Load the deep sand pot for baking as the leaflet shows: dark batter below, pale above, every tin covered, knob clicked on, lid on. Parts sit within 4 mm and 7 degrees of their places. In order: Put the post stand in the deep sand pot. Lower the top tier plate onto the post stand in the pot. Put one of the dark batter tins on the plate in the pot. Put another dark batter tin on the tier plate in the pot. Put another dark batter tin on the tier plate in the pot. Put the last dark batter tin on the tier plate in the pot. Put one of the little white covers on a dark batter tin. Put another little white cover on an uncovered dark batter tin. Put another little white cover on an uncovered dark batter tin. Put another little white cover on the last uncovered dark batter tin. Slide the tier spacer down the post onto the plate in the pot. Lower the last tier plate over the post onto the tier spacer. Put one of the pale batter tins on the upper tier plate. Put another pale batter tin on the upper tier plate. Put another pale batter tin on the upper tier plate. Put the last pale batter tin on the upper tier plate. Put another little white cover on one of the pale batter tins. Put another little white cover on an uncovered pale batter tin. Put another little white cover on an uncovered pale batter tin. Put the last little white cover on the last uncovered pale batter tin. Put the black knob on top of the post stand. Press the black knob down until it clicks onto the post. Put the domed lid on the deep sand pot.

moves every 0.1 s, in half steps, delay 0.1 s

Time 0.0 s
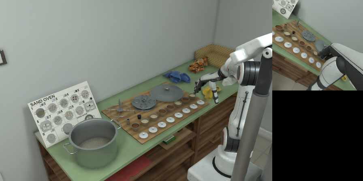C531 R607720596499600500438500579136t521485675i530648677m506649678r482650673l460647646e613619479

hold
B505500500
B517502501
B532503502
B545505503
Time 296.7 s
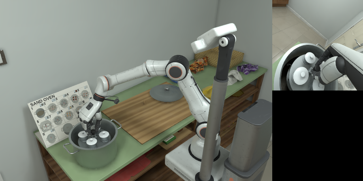C531 R433734529501600507425506434009t522545676i522587678m509563592r486560582l469558575e546631520

R503508499
R503508499502500501500
R502510501
R502510501
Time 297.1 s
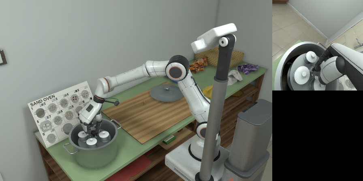C531 R432736529501600509425507435007t523546676i522586678m509563592r486560582l469558575e545631520

R503510499
R503508499i501495499m500500502r500500501l501500501
hold
R503498499m500500501
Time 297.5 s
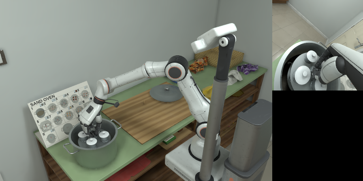C531 R432738529501600509425507435004t523548676i523584678m509562594r486560583l470558575e545632520

Rt499504499i500495498m500501499r500500499
Rt500505499m500501498r500501498l500501499
Rm500501498l500501498
Rm500500498r500501498
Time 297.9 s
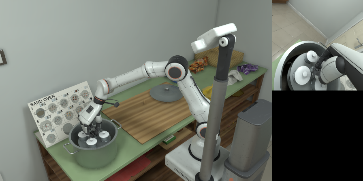C531 R432738529501600509425507435004t522548676i522583677m509564592r486560582l469559574e545631520

hold
Ri500496499
R504498502t500502500i500498500
Rt500499500i500500499m500500501
Ri500501500
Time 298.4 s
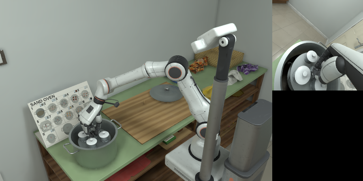C531 R432738529501600509425507435005t522548676i522584678m509563591r486561581l469559573e545631520

Rt500498500i500501500
Rt500497500i500502500
Rt500496500i499503500
R503498499t500494500i499508500m500500503r500497504l501498505
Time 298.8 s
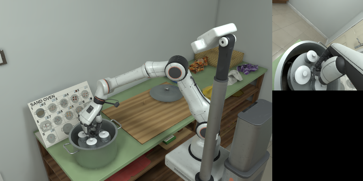C531 R432738529501600509425507435009t522544676i522586677m509564592r486561581l469559573e545631520

Rt500495500r500497505l500499505
Rt500496500i500505500m500497507r500499504l500499504
Rm500499505r500497505l500500502
Ri500501500r500498505l500500502
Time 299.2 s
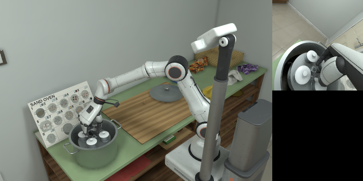C531 R432738529501600509425507435017t522539676i522594677m509561599r486557587l469557579e545631520

Rm500500503l500500502
Rm499500503r500500503l501500502
Rm499500503r500501502l501500502
Rm500500503r500501502l500500502
R503486499m500500503r500501502l500499502
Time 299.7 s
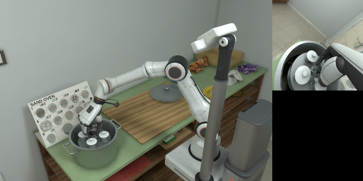C531 R432738529501600509425507435018t522539676i522595678m509561602r486556592l469557582e545631520

R503468499m500500503
R510460507m500501502l501499501
R521464520l501499501
R527478526
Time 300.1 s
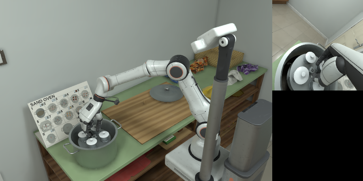C531 R433732530501600509425507435018t522539676i522595678m509562605r486557594l469556584e548630520

R525490522
R516502513
R507506504
R504510502
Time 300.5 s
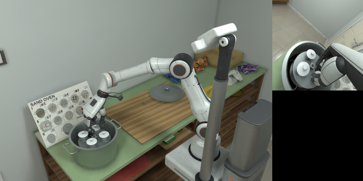C531 R437731534501600509425506435018t522539676i522595678m509562605r486557594l470555584e550629520

R504512500
R503516499
R503514499
R502514501
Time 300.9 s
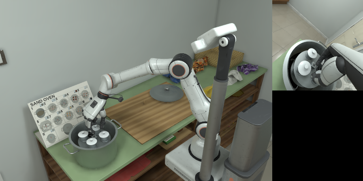C531 R437734534501600509425507434018t522539676i522595678m509562605r486557594l470555584e549629521

R502512501
R504512500i499501501
hold
R505504503
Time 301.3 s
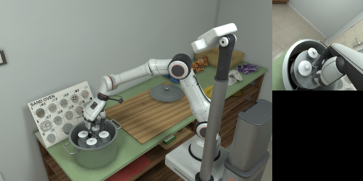C531 R437735534500600508425506435017t522539676i522593677m509562605r486557594l470555584e549629521

R504492502i499503501
R504476502i499503501
R502458501
R504450500i500499500
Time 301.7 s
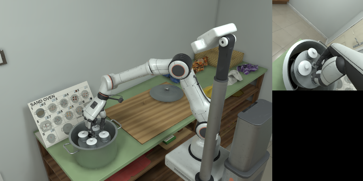C531 R437732534501600509425507434019t522539676i521596679m509562605r486557594l470555584e550629520

R504454500
R502466501
hold
hold
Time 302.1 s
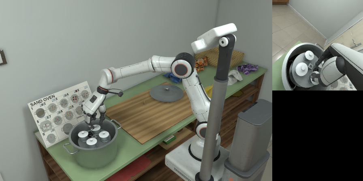C531 R438724534501600509425507435019t522539676i521595679m509562605r486557594l470555584e552628520

R503498499
hold
hold
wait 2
R504512500
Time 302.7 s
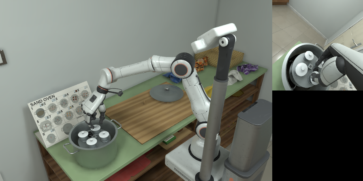C531 R438724534501600509425507435019t522539676i521595679m509562605r486557594l470555584e552628520

R504526500
R503530499
R503522499
R504514500
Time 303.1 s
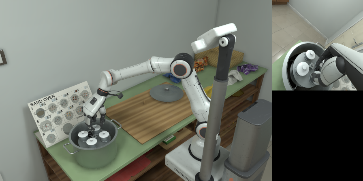C531 R438729534502600509425507435019t522539676i521595679m509562605r486557594l470555584e550629520

R503510499
R503512499
R503516499
R503518499
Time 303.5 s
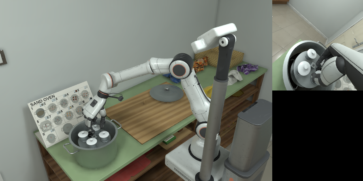C531 R438733534501600509425507435019t522539676i521595679m509562605r486557594l470555584e550629520

R503520499
R504518500
R505520503
R505520503i500501500
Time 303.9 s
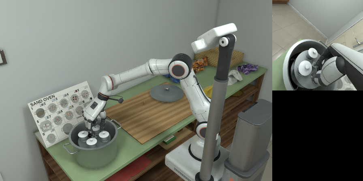C531 R437735534500600508425506435018t522539676i521593678m509562605r486557594l470555584e549629521

R505516503i500502500
R505504503
R505488503i500503501
R506466501
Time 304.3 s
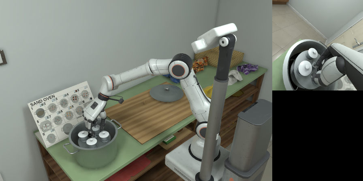C531 R438735534500600508425506435018t522539676i522594678m509562606r486557594l470555584e549629521

R504448500
R503448499i500499500
R502458501
R502474501
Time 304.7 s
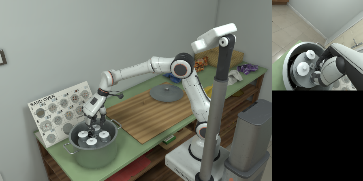C531 R438726534501600509425507435019t522539676i522595678m509562606r486557594l470555584e552628520

hold
R503498499
hold
R503500499
R502512501
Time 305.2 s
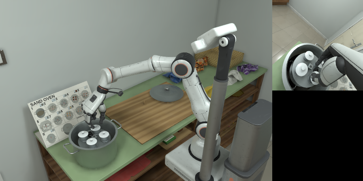C531 R438724534501600509425507435018t522539676i522595678m509562606r486557594l470555584e552628519

R502526501
R502528501
R502522501
R502514501
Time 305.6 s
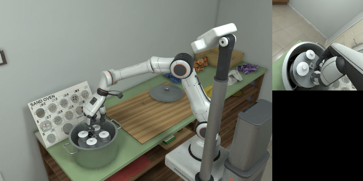C531 R438729534502600509425507435018t522539676i522595678m509562606r486557594l470555584e550629520

R502512501
R502514501
R503520499
R503522499
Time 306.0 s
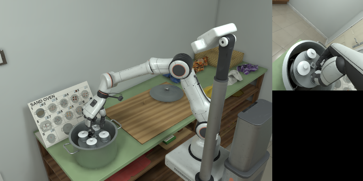C531 R437733534501600509425507435018t522539676i522595678m509562606r486557594l470555584e549629521

R503522499
R503520499
R506528501
Ri499503501
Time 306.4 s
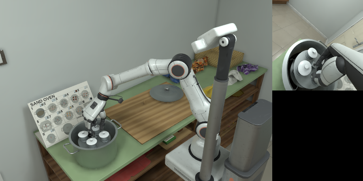C531 R437735534500600508425505435017t522539676i522591677m509562605r486557594l470555584e548630521

R507524504
R507508504i499505501
R507490504i499506502
R505468503i499506501
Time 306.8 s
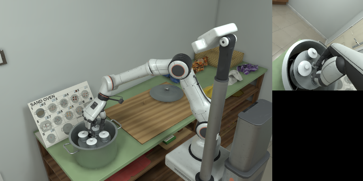C531 R437735534500600508425505434018t522539676i521593677m509562606r486557594l470555584e549630521

R504446500i499503501
R503444499i500499500
R503456499
R503474499i500498499
